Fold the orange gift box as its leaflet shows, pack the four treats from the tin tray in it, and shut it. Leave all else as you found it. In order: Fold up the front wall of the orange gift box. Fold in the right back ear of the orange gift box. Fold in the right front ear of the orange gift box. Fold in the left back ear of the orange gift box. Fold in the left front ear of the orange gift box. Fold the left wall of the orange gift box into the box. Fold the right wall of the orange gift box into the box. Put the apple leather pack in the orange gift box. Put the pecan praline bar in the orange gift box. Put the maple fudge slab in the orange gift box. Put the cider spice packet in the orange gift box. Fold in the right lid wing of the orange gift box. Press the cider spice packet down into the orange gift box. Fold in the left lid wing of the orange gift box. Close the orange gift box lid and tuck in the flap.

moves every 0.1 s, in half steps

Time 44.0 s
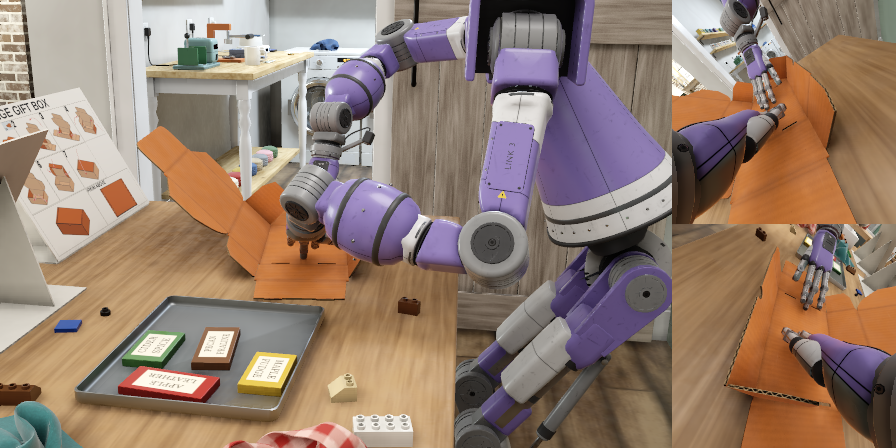C516 R495610637507597524467525409033t556604574i527644596m505659594r482646596e535523701 L488613567499599511510511401019t555396574i526359600m505365618r482354596e553580504

Ri500497504m496484518 L502476402488488497500m500500501r500501501e522470450
Rm496483519r500496504 L502478398490488497500m499482487e526468452
Rm496482519 L494482400490488497500m499479483e519468456
Rm496481519 L479490407490490497500m499482484
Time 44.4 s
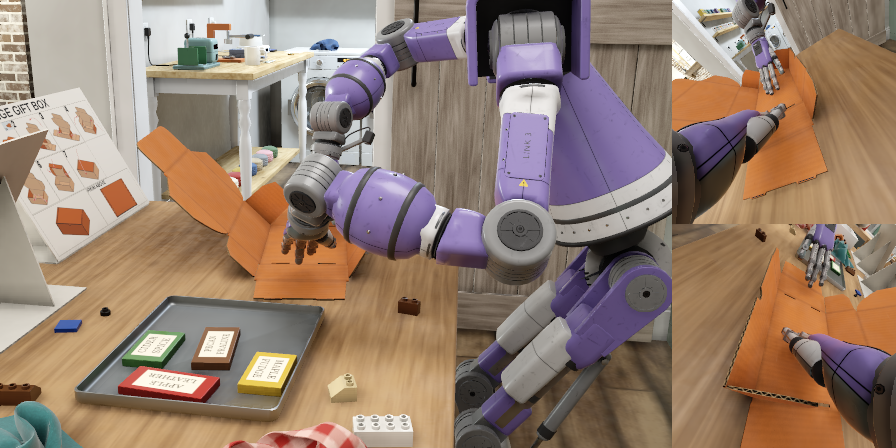C516 R495610636507597523467524409032t556604574i527643598m505658595r482644598e536523701 L489608546500600504518504402021t556396574i526359600m505361615r482355597e558573494

R505520512m496480520 L454502427492494499500
Ri500498502m496480521 L425518462494498498500m499496496
Rm496479521 L405530489494500498500
Rm496477522r501498502 L396536502494502498500m500499499
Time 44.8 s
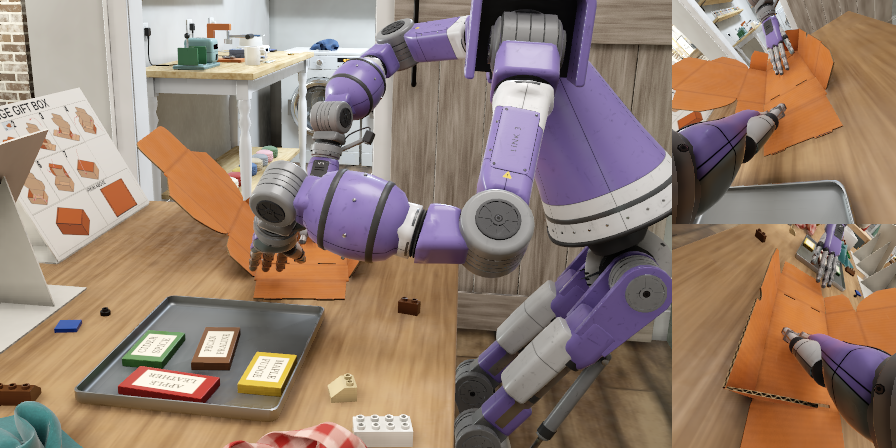C516 R495610636507597523467524409032t556604574i526642598m505658597r482644599e536523701 L475610533501600498522498402028t555396574i526359600m504347602r482355597e546570494

Ri500499501m496474524 L403532514494504500500
Rr501499502 L416526533
Ri501500500r501499502 L452508548496502500500
Rm496474524r501500500 L502480550m499500500
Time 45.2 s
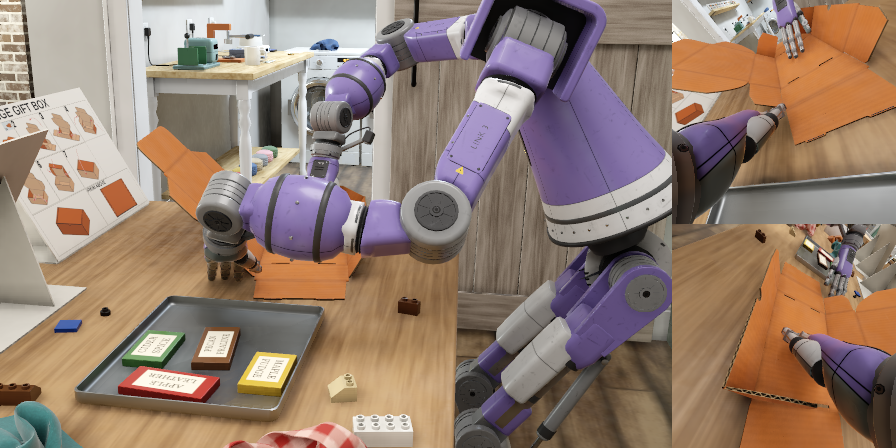C516 R495610636507597523467524409031t556604574i527642598m505657598r482643600e536523701 L459615538502600496520496402029t555396574i526359600m505345600r482355597e530570504

Ri500500499m496473524r501499501 L542462545m499502502
Ri500501499m496471525 L565456537
Rm496470525r500501499 L575460540e553516482
Ri500501499m496470525 L578468548i502497495e549518490
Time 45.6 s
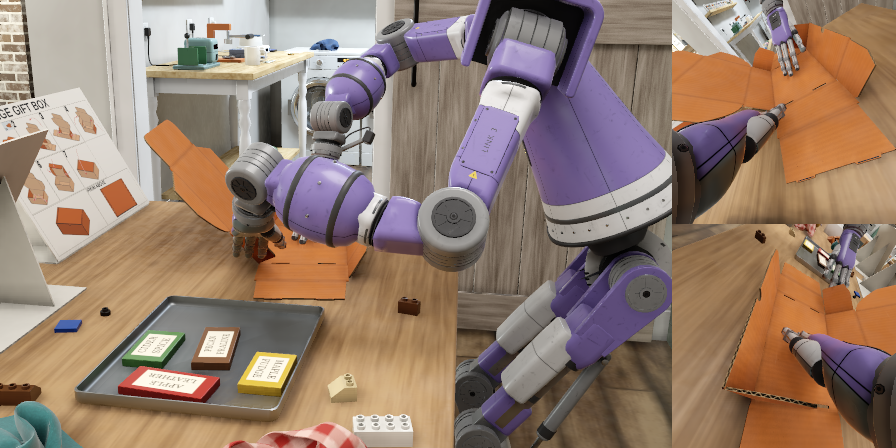C516 R495610636506597523467523409031t556604574i527643597m505656598r483643600e536523701 L468607546501600494520494402028t555396574i525359601m504347602r482355597e538572501

Rm496470525 L571480561i503496494e538518503
Rr500501499 L554492574i503496494e521520516
Rr500501499 L528506582i500497496m502498498e499524534
Rm496470524 L496522585i499499499
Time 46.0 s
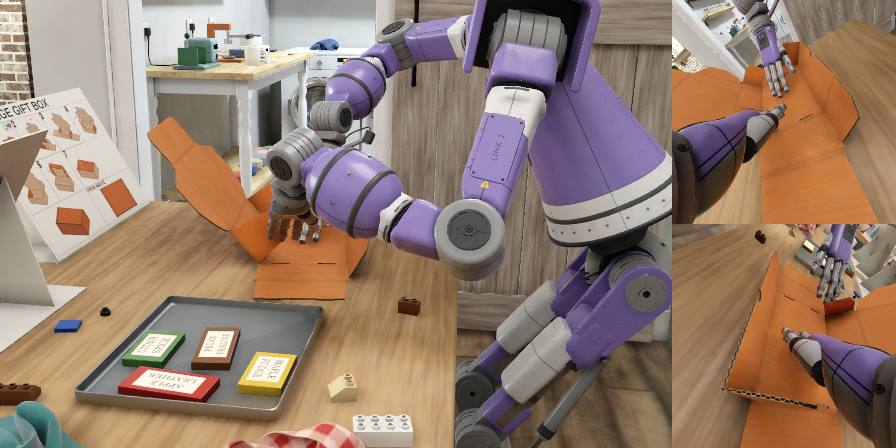C516 R495610636506597522467523408031t556604574i527643597m504656599r483645598e536523701 L482604559501600495520494402028t555396574i527358599m503348603r482355597e543576504

L473532570
L467534547
Rm497469525 L476524522i500499498
L487512509
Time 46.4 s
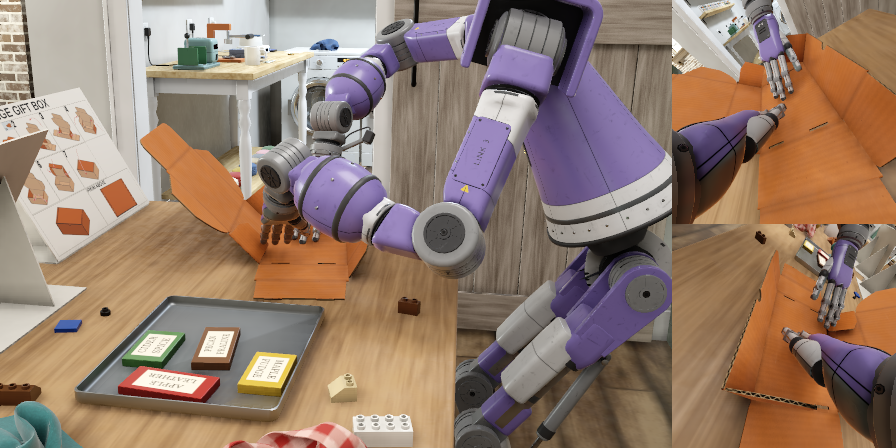C516 R495610636506597522467523408031t556604574i527643597m504655599r483645598e536523701 L478610572502600495520494402029t555396574i526358599m505346602r483355597e538579513

hold
Li500500499
hold
Li500499499
Li501496495
L498502502
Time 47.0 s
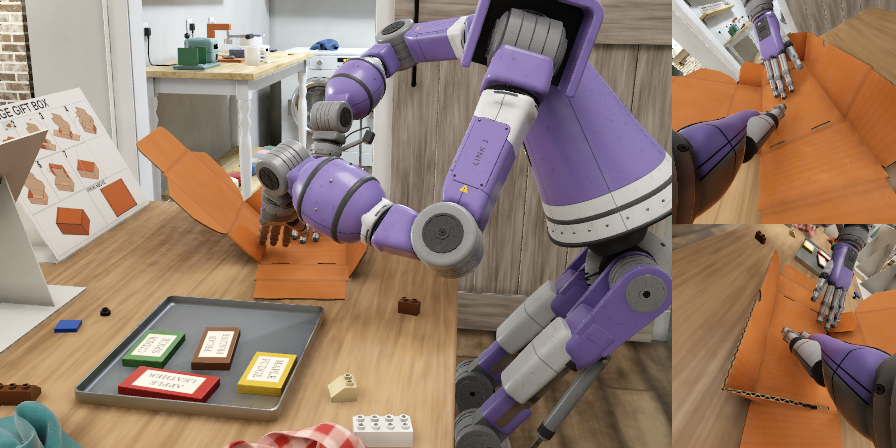C516 R495610636506597522467523408031t556604574i527643597m504655600r483645598e536523701 L477610573502600495519495402028t555396574i527359601m505346602r483355597e538579513

hold
hold
L513486487i500497496
L528470470
L531466439r499500501
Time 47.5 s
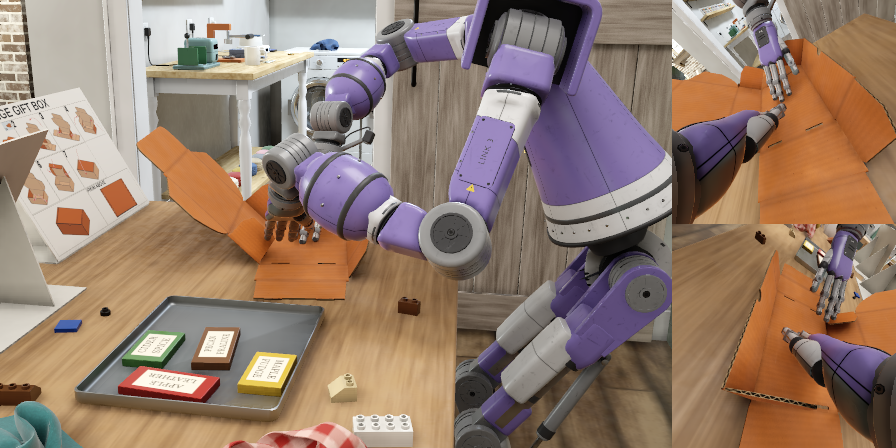C516 R495610636506597522467523408031t556604574i527643597m504655600r483645598e536523701 L481606568501600495519495402028t555396574i526359601m505346602r483355597e540578510

L528472418
L529486406500502500500e551476438
L537500405500504500500r500499499
L545508408500504498500r500498498
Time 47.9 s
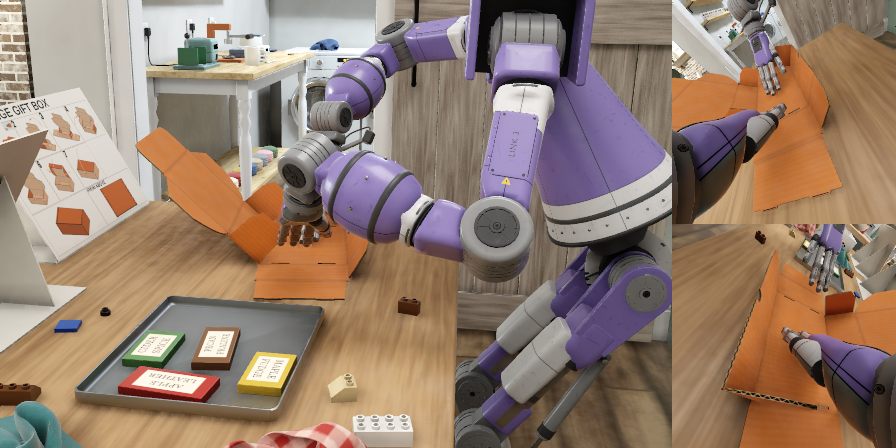C516 R495610636506597522467523408031t556604574i527643597m504655599r483645598e536523701 L488604548500600496518496402028t555396574i526359601m505346601r482354597e551573496

L553510412498506498500
L567510427498506498500e581472460
L580510442498506498500e592476473
L590518467500506498500e597482489
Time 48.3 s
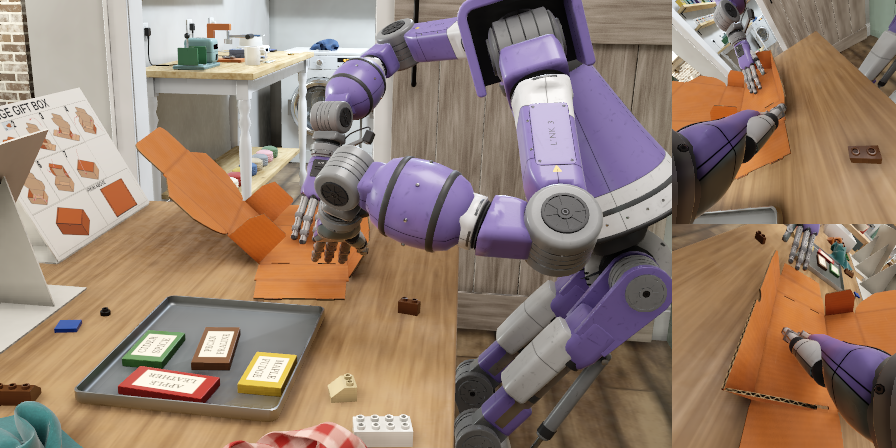C516 R495610636506597522467523408031t556604574i527643597m504655600r483645598e536523701 L504606533500600495513495401028t555396574i526359601m505346601r482354597e569567487

L593530489500506498500e598488500
L595538509498506498500e595494513
L580534528498504500500
L538516553
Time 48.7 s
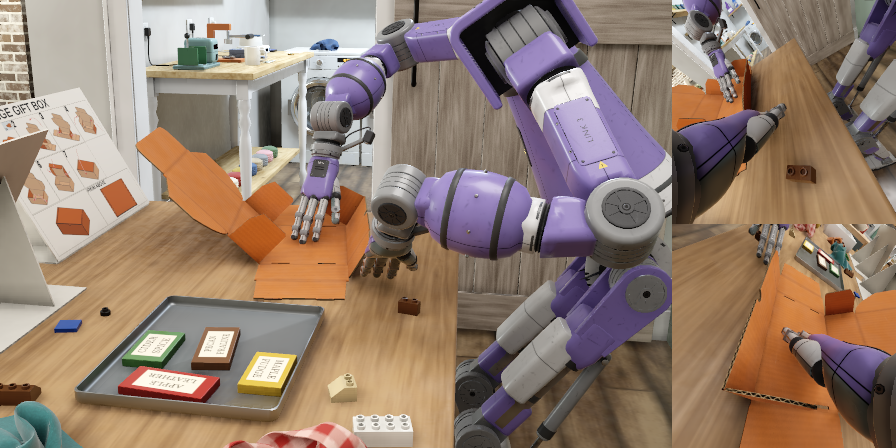C516 R495610636506597522467523408031t556604574i527643597m504655600r483645598e536523701 L522613536500600495510495401028t555396574i526359601m505346601r482354597e589565489

L489494569500502498500
L446476550500508498500
L421470520500514498500r501500500e393518496
L408472509500522500500e380514501
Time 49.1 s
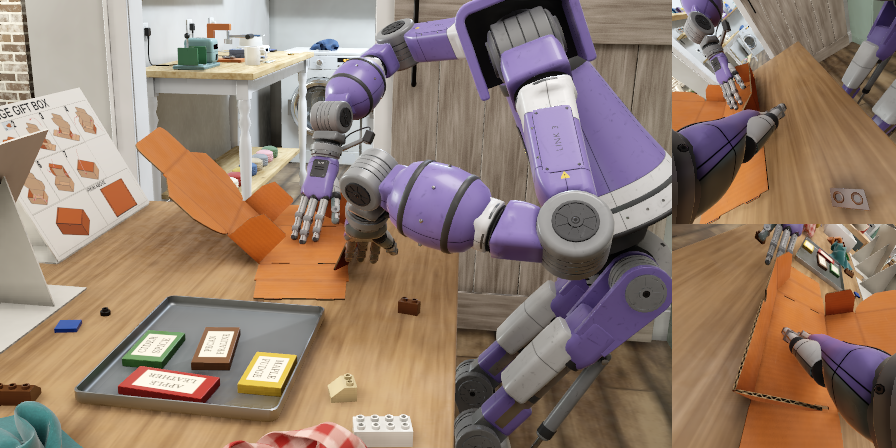C516 R495610636506597522467523408031t556604574i527643597m504655600r483645598e536523701 L511608544501600494502494400029t555396574i526359600m505346601r484355598e574570490

L407478515502528500500r499500500e377510512
L404482525502530500500r497499498e373508524
L408488535502532500500e381506539
L413490547500532500500e388506553
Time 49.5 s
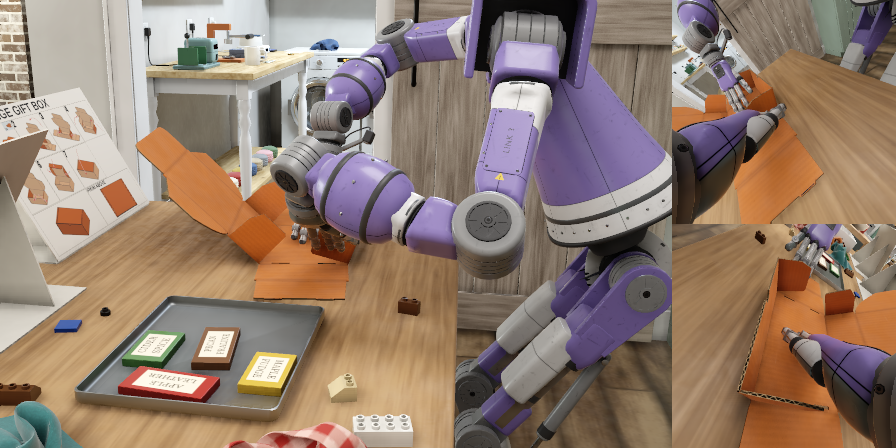C516 R495610636506597522467523408031t556604574i527643597m504655600r483645598e536523701 L492605550500600495478495403028t555396574i526359600m506347602r482357600e548571495

L424492558500528502500m499500500r499497496
L448500574500522502500m498500499r500497496
L481510586500512500500
L515520585500506500500m498499499
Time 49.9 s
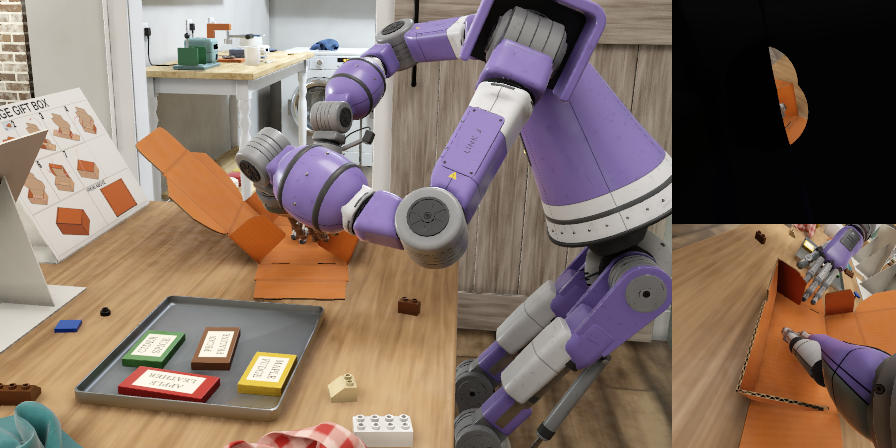C516 R495610636506597522467523408031t556604574i527643597m504655599r483645598e536523701 L483606567499600495465495407028t555396574i526359600m504347602r482357600e531573508

L538526571m499500500
L542526549m500499500
L534520525i501497496m501500500
L519512513i501497495
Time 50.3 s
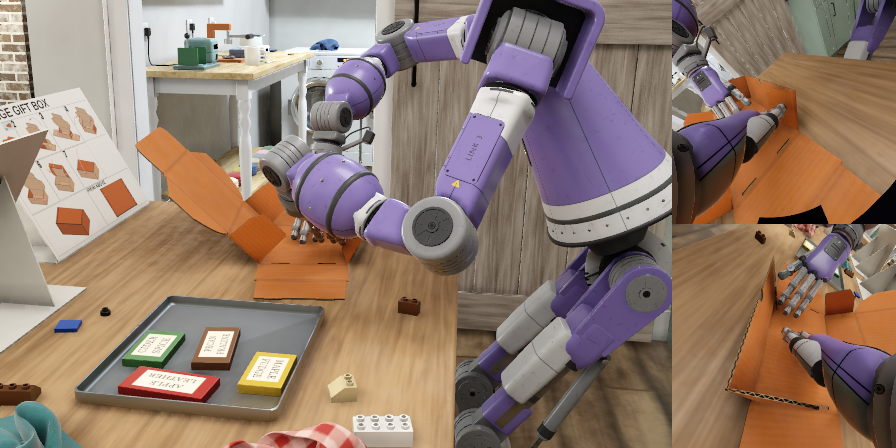C516 R495610636506597522467523408031t556604574i527643597m504655600r483645598e536523701 L492610575499600495465495407028t555396574i526359600m504347602r482357600e535577512

Li501497495
Li501496494
L498498500i502496494
L498480500i502497494
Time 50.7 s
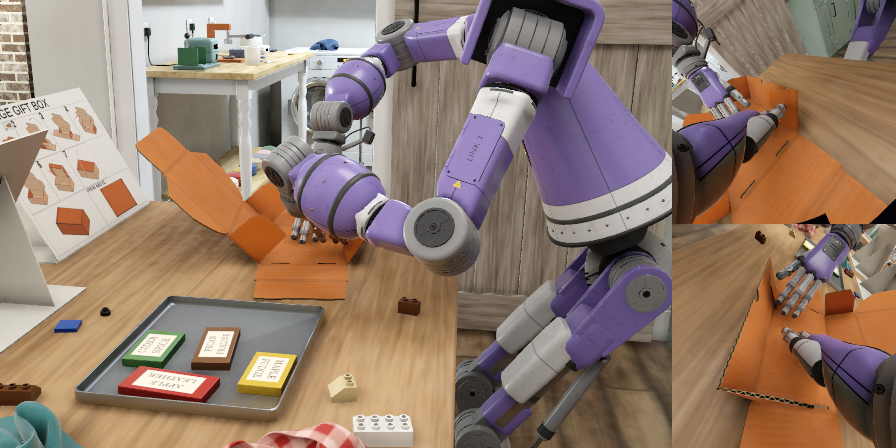C516 R495610636506597522467523408031t556604574i527643597m504655599r483645598e536523701 L492610575499600495465495407029t555396574i526358599m504347602r482357600e535578512

L494458498i502497494
L492434499i501497494
L492422495500498500500i501497493e465470483
L494424476502494500500i500498496e475464466
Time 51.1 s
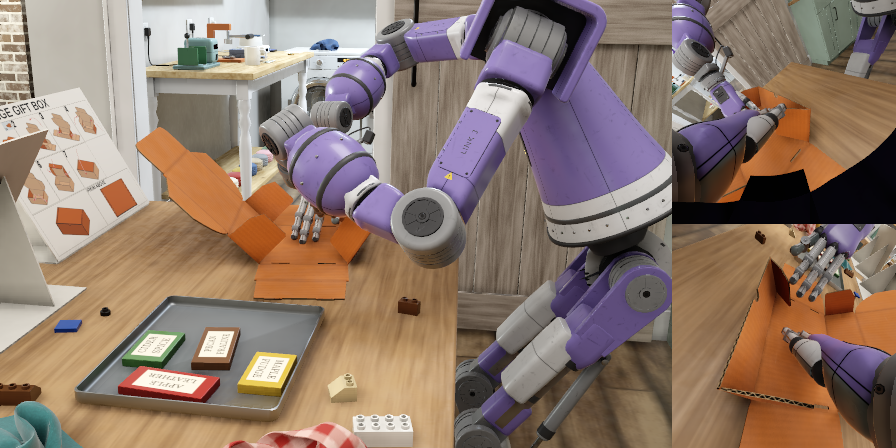C516 R495610636506597522467523408031t556604574i527643597m504655599r483645598e536523701 L491595574498600495466495406030t555396574i528355595m504347602r482357600e530574511

L496438454502488498500i500500499e496460442
L503460434504480498500i499501502e522458424
L506480421506476498500i499502503
L506492427506480498500
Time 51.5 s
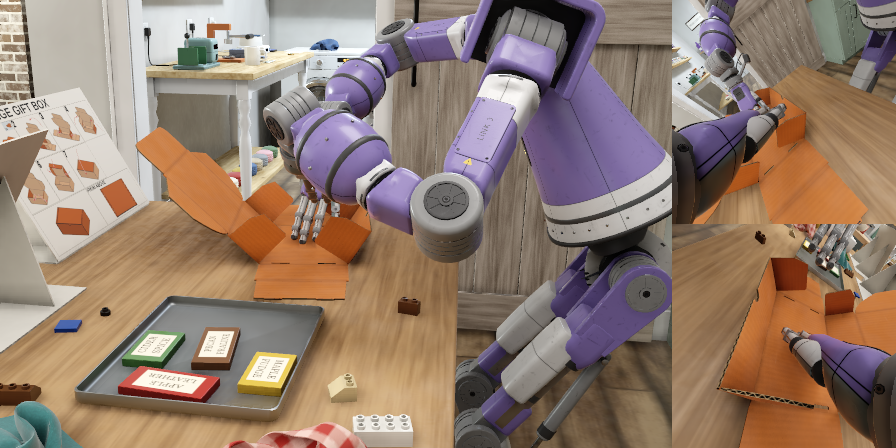C516 R495610636506597522467523408031t556604574i527643597m504655600r483645598e536523701 L492588560500600499479499402030t555396574i527356596m504347602r482357600e534566496

L504496442504484498500
L502498470
hold
L498502500
hold
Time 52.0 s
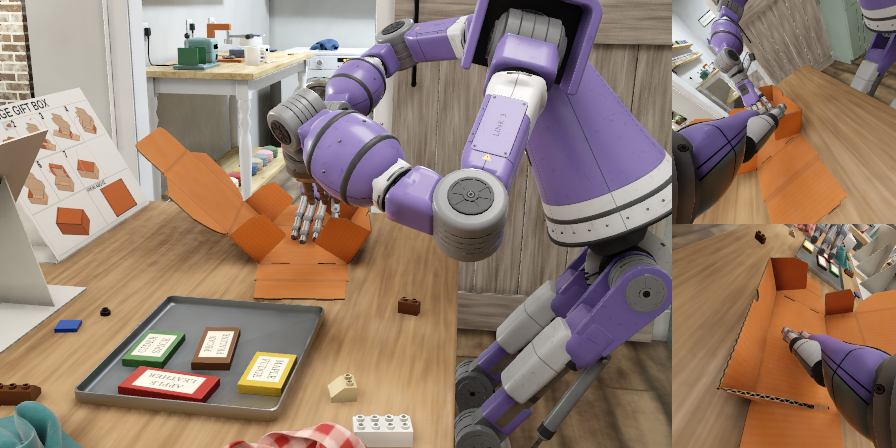C516 R495610636506597522467523408031t556604574i527643597m504655599r483645598e536523701 L492587554500600500484500401029t555396574i527357597m504347602r482357600e540563490

L498502502500498500500r500499498
L498500502t510507504i498504505m500508508r500499499
Lt523532520i494515515m499544524r501525516
Lt514562538i491524520m500590509r504573515
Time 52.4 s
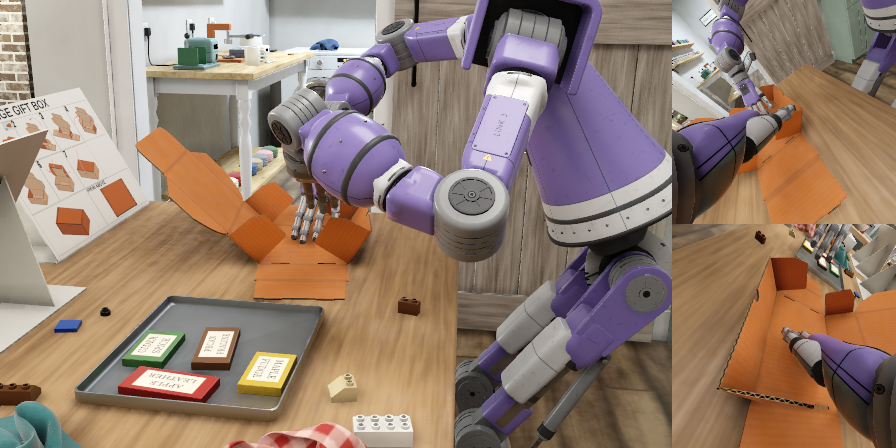C516 R495610636506597522467523408031t556604574i527643597m504655599r483645598e536523701 L492587554500600500485500401028t573414585i522366607m504375621r483373613e540563490

Lt480585545i491531520m502595470r507596480
Lt442586530m502560450r506571451
Li498514506r504528453
Lt472528499r501504478
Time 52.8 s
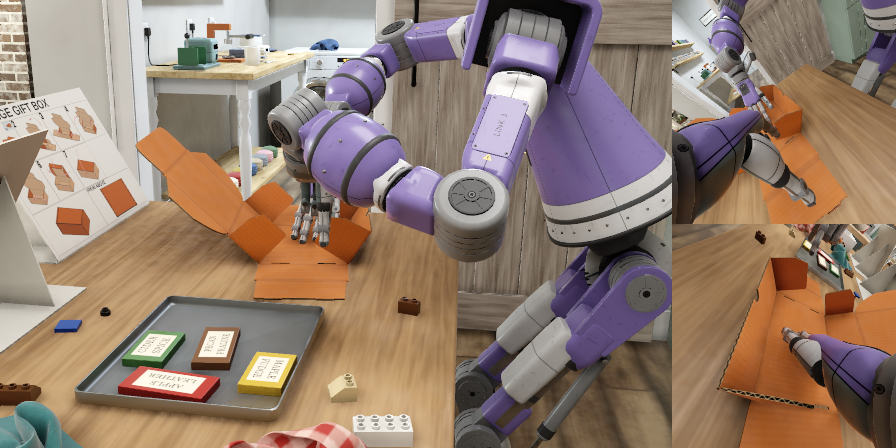C516 R495610636506597522467523408031t556604574i527643597m504655600r483645598e536523701 L492587554500600500485500401067t523506625i515393623m506456577r490460571e540563490

Lt489510497i500502501m500501496r500500492
Lt494504499
Rm498469524
hold
